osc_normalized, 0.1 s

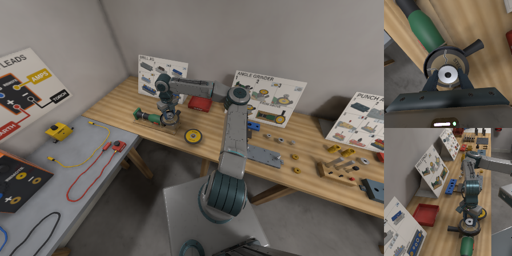R 565 111 123, -1 1 -100, 44 -90 -1, 47. Camera -4 129 699, 59 -17 -79, -27 -96 0

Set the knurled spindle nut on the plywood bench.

[0.000, 0.000, 0.006, 0.002, 0.002, 0.006, 0.32]
